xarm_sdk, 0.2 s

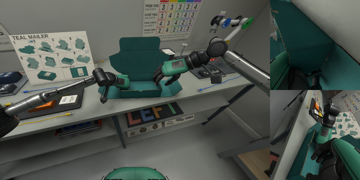R 496 -135 121, 26 14 -95, -3 99 14, 32, tips 15 23 125, 21 70 126, 4 71 125, -12 71 122, -28 73 109. L 604 83 12, 70 19 -69, -6 98 20, 0, tips 18 -35 106, 19 -50 107, 6 -46 63, -11 -44 56, -22 -42 51. Base. Head 0 36. Camera 161 0 415, 70 0 -71, 0 -100 0
right.set_servo_cartesian([496.4, -134.6, 120.5, 171.6, 15.3, 179.5])
right.set_gripper_position(285)
right.move_thumb(14.8, 23.0, 124.7)
right.move_index(21.2, 69.8, 125.7)
right.move_middle(3.9, 70.6, 125.1)
right.move_ring(-12.4, 71.0, 121.5)
right.move_little(-27.6, 72.8, 109.3)
left.set_servo_cartesian([603.8, 82.6, 11.9, 163.6, 44.2, 171.9])
left.set_gripper_position(0)
left.move_thumb(18.3, -35.3, 106.2)
left.move_index(19.4, -49.7, 107.2)
left.move_middle(6.4, -45.6, 63.2)
left.move_ring(-10.7, -43.6, 56.2)
left.move_little(-22.1, -41.6, 51.1)
base.move(0.0, 0.0, 0.0)
head.move(0.0, 35.6)

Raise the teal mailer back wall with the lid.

right.set_servo_cartesian([523.0, -178.6, 116.6, 162.8, 13.7, 180.3])
right.set_gripper_position(281)
right.move_thumb(14.6, 23.1, 124.7)
right.move_index(21.2, 70.0, 125.7)
right.move_ring(-12.5, 70.7, 121.5)
right.move_little(-27.7, 73.3, 109.4)
left.set_servo_cartesian([603.6, 82.9, 7.1, 163.6, 44.9, 171.9])
left.move_thumb(21.4, -55.0, 93.2)
left.move_index(21.8, -39.9, 101.9)
left.move_middle(6.6, -45.0, 62.5)
left.move_ring(-10.7, -42.9, 55.6)
left.move_little(-21.5, -41.6, 51.1)
